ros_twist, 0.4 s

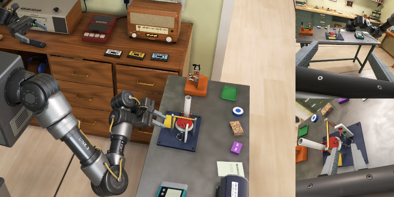R 361 -594 145, 35 -68 -65, -92 -13 -36, 28. L 555 71 318, -24 -96 -12, -97 24 0, 110. Camera -650 -849 1235, 70 22 -68, 30 -95 0

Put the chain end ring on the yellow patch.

right_twist: {linear: {x: 0.015, y: -0.024, z: -0.033}, angular: {x: 0.00, y: 0.00, z: 0.00}}
right_gripper: {position: 0.028}
left_twist: {linear: {x: 0.000, y: 0.000, z: 0.000}, angular: {x: 0.00, y: 0.00, z: 0.00}}
left_gripper: {position: 0.110}
